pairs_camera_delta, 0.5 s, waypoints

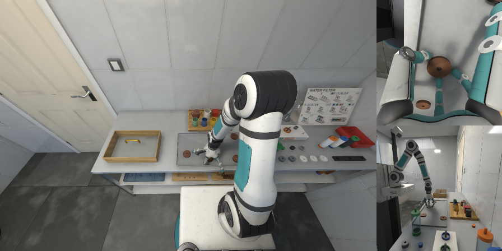R 146 220 860, 0 64 77, 59 -62 51, 62, tips 0 -38 146, 113 -37 129, 23 31 146, -23 32 146, -113 -36 129. Base. Camera 820, 0 -64 -77

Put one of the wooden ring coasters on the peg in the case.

position x=+0 y=+1 z=+0 rotation rx=-0.1 ry=+0.0 rz=+0.0 grip=-26 thumb thumb_x=+0 thumb_y=+12 thumb_z=-3 index index_x=-7 index_y=+2 index_z=+6 middle middle_x=-6 middle_y=-9 middle_z=-2 ring ring_x=+7 ring_y=-9 ring_z=-2 little little_x=+6 little_y=+2 little_z=+5 | base forward=+0 left=+0 turn_left=+0.0
